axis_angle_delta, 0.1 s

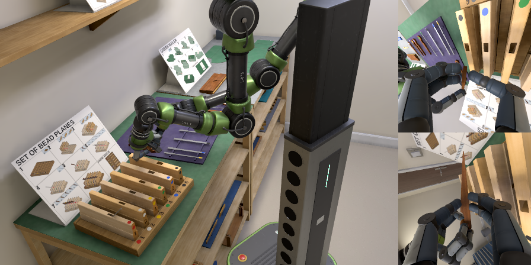R 307 499 220, -10 89 -45, -3 -46 -89, 10, tips 0 -14 145, 12 14 146, -12 14 146. L 249 499 215, 41 -39 -82, -7 89 -45, 11, tips 0 15 130, 12 -14 131, -12 -13 131. Base. Camera -726 936 972, 69 -47 -55, -60 -80 -8

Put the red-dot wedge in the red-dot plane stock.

right position: 0.0 0.0 0.0; rotation: -0.92 -0.20 0.35 0.1; gripper: 0.0; thumb: 0.0 1.5 -0.6; index: 0.0 -1.2 -0.5; middle: 0.0 -1.4 -0.6
left position: 0.0 0.1 0.0; rotation: 0.17 -0.55 0.82 0.1; gripper: 0.1; thumb: 0.0 -0.5 0.0; index: 0.0 0.6 0.0; middle: 0.0 0.6 0.0
base: 0.0 0.0 0.0
